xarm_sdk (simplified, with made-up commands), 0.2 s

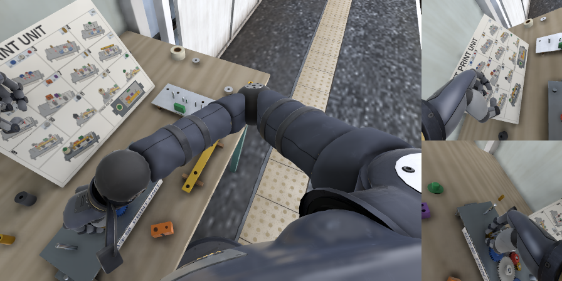R 296 144 903, 0 2 -100, 28 96 2, 8, tips 14 35 124, 23 56 125, 6 60 125, -10 43 56, -22 41 51. L 509 201 1052, 0 0 -100, -98 17 0, 11, tips 18 -29 106, 18 -65 108, 7 -44 74, -10 -40 66, -22 -39 60. Base. Head -25 57. Camera 125 -29 1369, 49 -23 -84, -42 -91 0
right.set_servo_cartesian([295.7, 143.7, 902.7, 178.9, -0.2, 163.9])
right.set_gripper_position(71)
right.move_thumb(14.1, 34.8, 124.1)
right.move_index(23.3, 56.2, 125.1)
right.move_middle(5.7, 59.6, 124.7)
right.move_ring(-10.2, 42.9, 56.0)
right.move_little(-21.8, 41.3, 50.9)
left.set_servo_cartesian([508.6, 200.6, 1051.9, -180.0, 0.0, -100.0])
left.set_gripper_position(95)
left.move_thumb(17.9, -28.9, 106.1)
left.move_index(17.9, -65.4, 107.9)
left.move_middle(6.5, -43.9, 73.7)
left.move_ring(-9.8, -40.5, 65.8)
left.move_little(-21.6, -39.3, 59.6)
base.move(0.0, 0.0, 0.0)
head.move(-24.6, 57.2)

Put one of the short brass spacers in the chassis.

right.set_servo_cartesian([295.7, 143.2, 902.4, 178.9, -0.2, 163.9])
right.set_gripper_position(64)
right.move_thumb(14.1, 33.8, 124.2)
right.move_index(23.5, 57.3, 125.3)
right.move_middle(5.7, 60.7, 124.8)
right.move_ring(-10.5, 42.4, 55.6)
right.move_little(-21.4, 41.3, 50.9)
left.set_servo_cartesian([508.7, 200.3, 1052.0, -180.0, 0.1, -100.0])
left.set_gripper_position(92)
left.move_thumb(17.9, -29.0, 106.0)
left.move_index(17.9, -65.0, 107.8)
left.move_middle(6.5, -44.0, 73.8)
left.move_ring(-9.8, -40.5, 65.3)
left.move_little(-21.3, -39.3, 59.1)
